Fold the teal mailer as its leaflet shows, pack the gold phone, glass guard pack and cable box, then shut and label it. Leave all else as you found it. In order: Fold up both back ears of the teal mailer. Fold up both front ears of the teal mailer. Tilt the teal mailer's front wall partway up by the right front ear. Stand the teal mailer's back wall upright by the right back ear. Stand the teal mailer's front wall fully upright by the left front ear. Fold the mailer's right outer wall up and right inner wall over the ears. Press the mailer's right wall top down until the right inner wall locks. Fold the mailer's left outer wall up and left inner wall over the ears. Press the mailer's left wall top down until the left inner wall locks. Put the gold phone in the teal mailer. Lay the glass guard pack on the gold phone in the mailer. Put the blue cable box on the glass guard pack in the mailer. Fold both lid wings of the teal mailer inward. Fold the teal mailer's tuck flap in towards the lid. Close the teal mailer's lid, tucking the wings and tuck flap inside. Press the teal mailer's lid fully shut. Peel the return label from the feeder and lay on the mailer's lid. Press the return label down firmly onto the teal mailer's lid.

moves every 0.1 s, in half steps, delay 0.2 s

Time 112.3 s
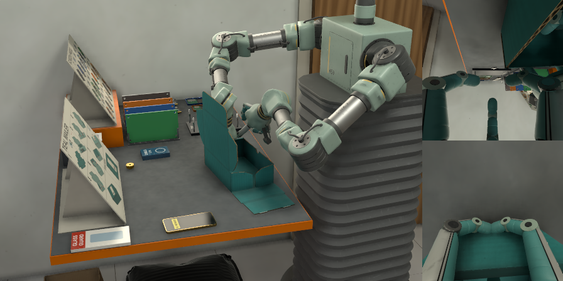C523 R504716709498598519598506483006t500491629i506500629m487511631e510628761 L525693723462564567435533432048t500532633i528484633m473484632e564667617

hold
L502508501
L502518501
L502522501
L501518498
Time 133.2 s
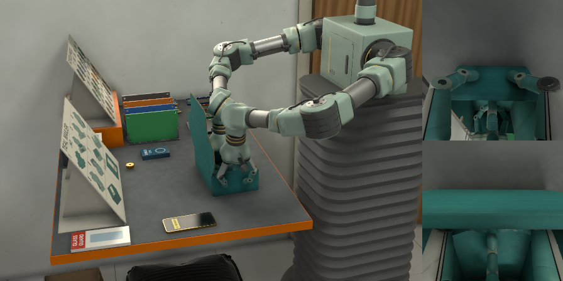C523 R503718689499600500597501474015t500484627i514507627m486507627e511636755 L512707650499599515429510430055t500537642i531484643m471483642e562631596

L502524501483502488500t500498499i497500498m501501499
L503520497493500490500t500497498i496501497m502501498
L504514495t500496498i495501497m503502498
L504510495503500497500t500496498i495502498m504502498
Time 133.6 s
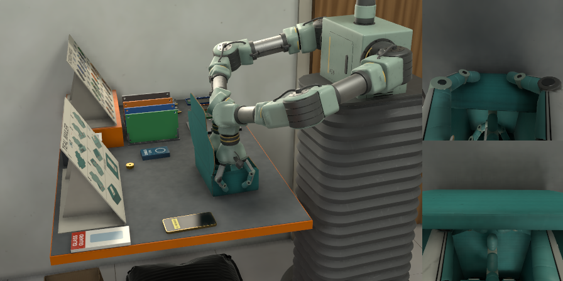C523 R503718689499600500597501474015t500484627i514507627m486507627e511636755 L511710650506600503429506430052t500536641i530484641m472484641e557630603

L504506495t500496498i495502498m504502498
L504504495506500501500t500496498i495502498m505502498
L504502495508500501500t500496498i495502497m505503497
L502500495510500502500t500496497i494502496m506503496
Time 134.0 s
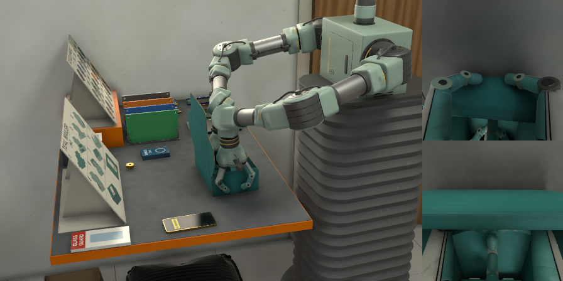C523 R503718689499600500597501474015t500484627i514507627m486507627e511636755 L512712649508600504429508430043t500531639i525487638m474486639e557631602

L502498495512500503500t500496497i494502496m508504495
L501496494512500503500t500495495i492504490m512505488
L501496494512500503500t500493492i492504490m513506488
L501496494512500503500t500485492i485507490m519510487
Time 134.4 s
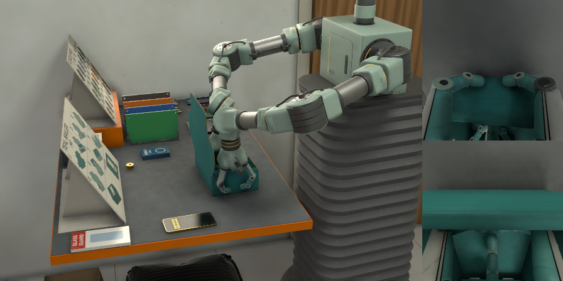C523 R503718689499600500597501474015t500484627i514507627m486507627e511636755 L512713649507599509429511430038t500527636i522488635m474486637e559632600

L501498494
L502498495m518511490
Lt500492496i492502497m518510489
Li493502497m518511488
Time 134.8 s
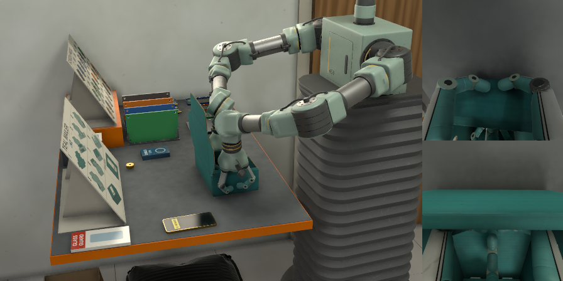C523 R503718689499600500597501474015t500484627i514507627m486507627e511636755 L512713648505599515429514431020t500517630i512495627m479488633e562634597

Lt500493496
Li493502496m519511487
Li493501496m519511486
Lt500493496i493501496
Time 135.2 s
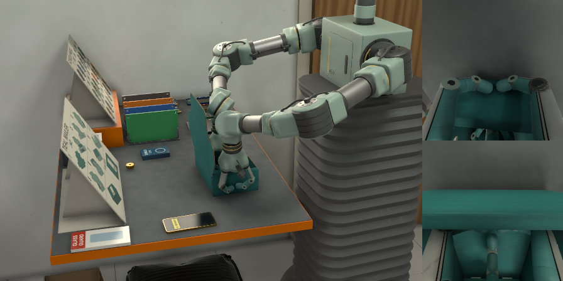C523 R503718689499600500597501474015t500484627i514507627m486507627e511636755 L512713648505599515429514431017t500516630i510497627m480488633e562634597

Lt500493495i492501495m520511485
Lt500492495m520512484
Li492502495m521512484
Lt500492495i492501495m521512483
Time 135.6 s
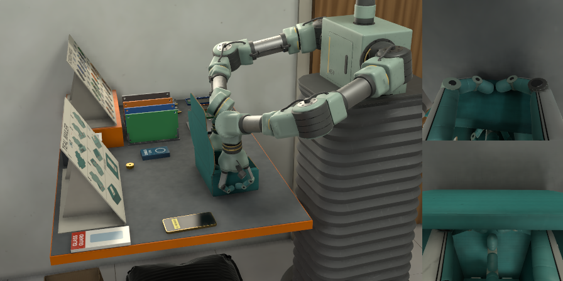C523 R503718689499600500597501474015t500484627i514507627m486507627e511636755 L513713648505599515429514431014t500514629i509498626m481489633e562634597

Li492501495
hold
L501494503506502501500
L501492503518502504500
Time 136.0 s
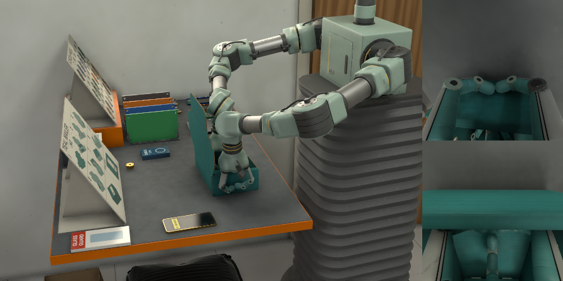C523 R503718689499600500597501474015t500484627i514507627m486507627e511636755 L512713648505599515429514431013t500514629i508499625m481489633e562634597

L501492503527500508500
L501490503533500508500
L501490503531500509500
hold
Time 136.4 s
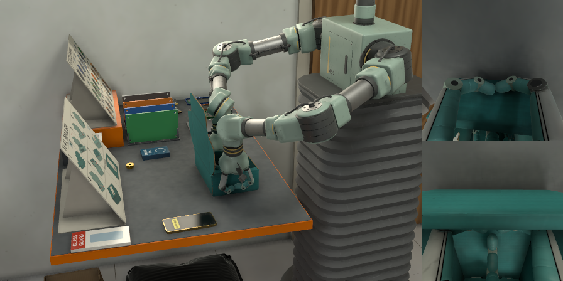C523 R503718689499600500597501474015t500484627i514507627m487507627e511636755 L512713648503597524429519432012t500514628i507500624m481489634e565636594

hold
L500490504
hold
hold
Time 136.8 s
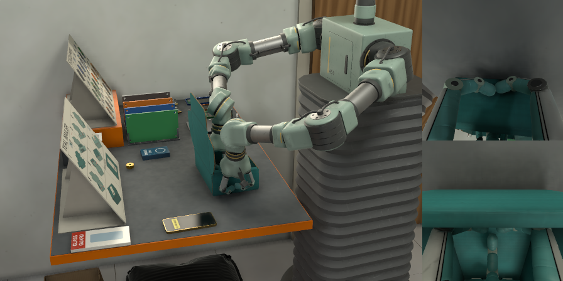C523 R503718689499600500597501474015t500484627i514507627m487507627e511636755 L512713648500594534428524435012t500513628i506500624m481489635e570639591

L500494504486502496500
L499498506469502491500
L499500506455502488500
L499500506455500488500
L500498504466500493500
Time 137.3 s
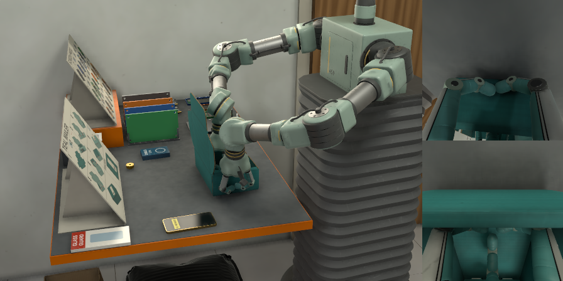C523 R503718689499600500597501474015t500484627i514507627m487507627e511636755 L513713648503597526429520433012t500513628i506500624m482489634e565636595

L499498502480500495500
L499500502
hold
hold
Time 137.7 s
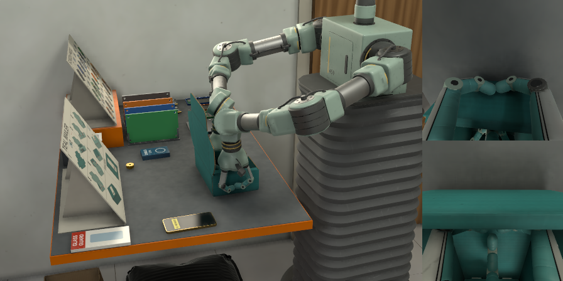C523 R503718689499600500597501474015t500484627i514507627m487507627e511636755 L513713648507599508429511430011t500513628i507500624m483490633e559633600

L499502502490502498500t500491493i490501494m521513480
L499504502480500495500t500489492i489502492m523514478
L501508503473500492500i488502492m523514478
L500508504470500493500
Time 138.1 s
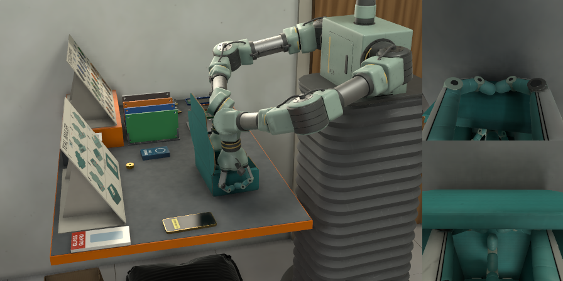C523 R503718689499600500597501474015t500484627i514507627m487507627e511636755 L513713647508600506429509430010t500513628i507500624m484490632e558632601

L500508504478502495500t500488493i486504491m522514478
L501506503486502496500t500485492i484505489m524515479
hold
hold
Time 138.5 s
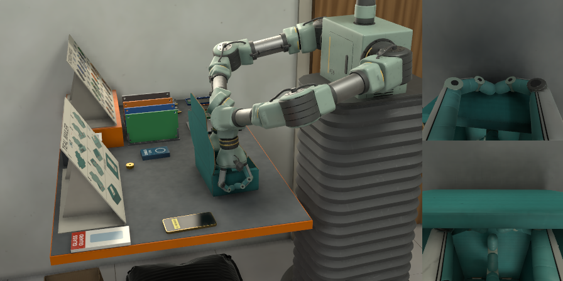C523 R503718689499600500597501474017t500483628i514508627m486508627e511636755 L513714647511599493430503429008t500512628i507501625m487491630e554630606

hold
Lt500486489i484505486
hold
hold
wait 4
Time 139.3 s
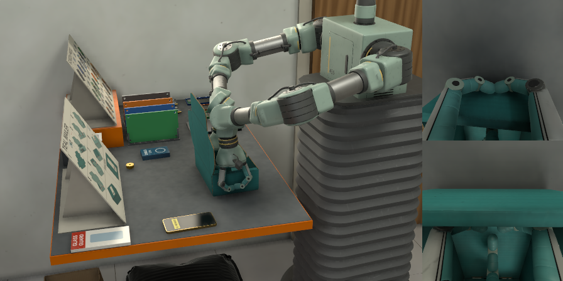C523 R503718689499600500597501474018t500482628i515508628m486508628e511636755 L512714647511599491429502429007t500511629i507500627m487490631e553630608

hold
Lt500485488m524515479
hold
hold
hold
L502506501
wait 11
Lt500486487i484506485m524516480
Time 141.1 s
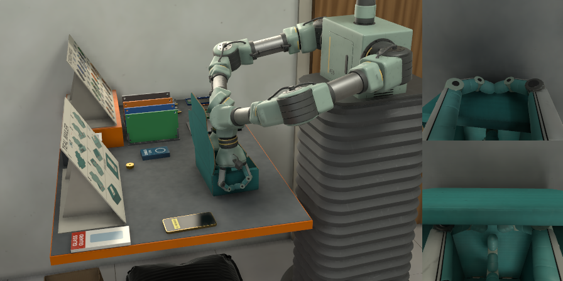C523 R503718689499600500597501474019t500482628i515509628m486509628e511636755 L512714648511599492429502429006t500510629i507500627m487490631e553630608

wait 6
R507470514501502498500
R511420518t500494505i505503505m494503505
R516376514t500491504i508505504m492505504
R526358496496502498500t500491501i509505501m491505501e491410516 Lt500487489m525516478
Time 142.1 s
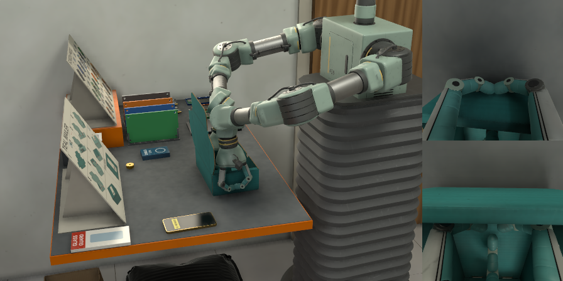C523 R503717690500600500596500474024t500479631i517510631m483510631e511633756 L512714648511599492429502429006t500509628i506499627m486490632e553630608

R544386470479502497500t500492500i508505500m492504500e495448520
R560424439459502495500i505503500m495503500e500500529
R573462421444502492500
R579484413439502490500
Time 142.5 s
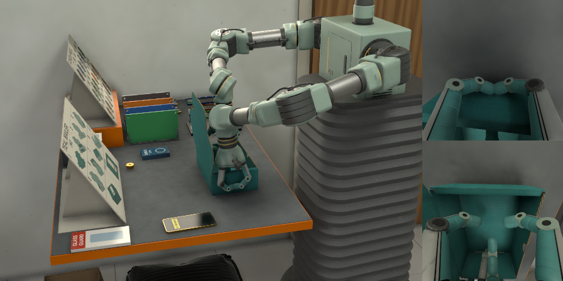C523 R506698689500600497596499473043t500470633i525515633m475514633e509623759 L512714648511599492429502430006t500509627i506499627m486490632e553630608

R582492410437504489500
R585494409437504489500
R583488408439502490500
R582486405441502491500
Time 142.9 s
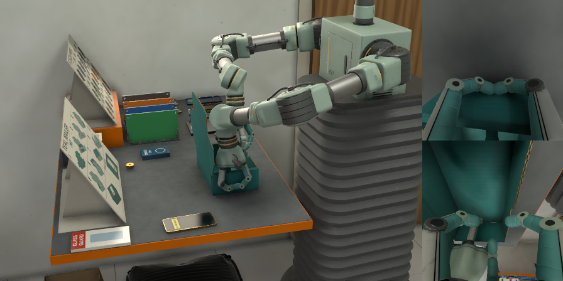C523 R520694673505592462595484474048t500468633i527516633m473516633e511637765 L512714648511599492429502430006t500509627i506499627m486490632e553630608

R576492405441502491500
R568506408445502491500e544614485
R547518435459502493500e540592489 Lt500488490m526515477
R526524466e528560495
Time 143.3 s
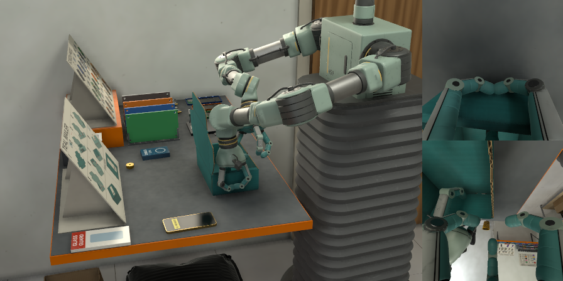C523 R533692656509574434594471481048t500468633i527516633m473516633e517655764 L512714648511599492429502430006t500509627i506499627m486490632e553630608

R512524488e517532501
R503520497
R504522502 L503506497498500499500
R504530500501500498500 L503508497500500500500
